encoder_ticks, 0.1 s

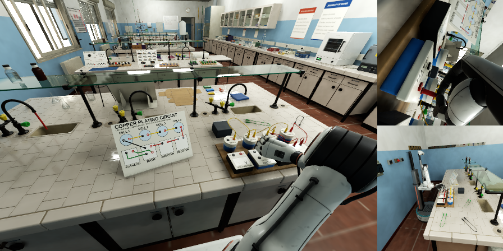R joints 64 30 107 59 88 124, 553 -419 1010, 88 -32 -36, 35 94 4, 0, tips 23 57 155, 27 75 157, 9 61 101, -14 57 90, -30 56 81. Torso joints 516. Base. Camera 26 139 1599, 80 -15 -58, -18 -98 0
2776,2387,3266,2716,3051,3459,0,23,57,155,27,75,157,9,61,101,-14,57,90,-30,56,81,516,0,0,2048

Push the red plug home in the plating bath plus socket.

2776,2400,3262,2710,3051,3453,0,25,68,150,29,64,152,9,61,96,-14,57,86,-29,57,77,516,0,0,2048
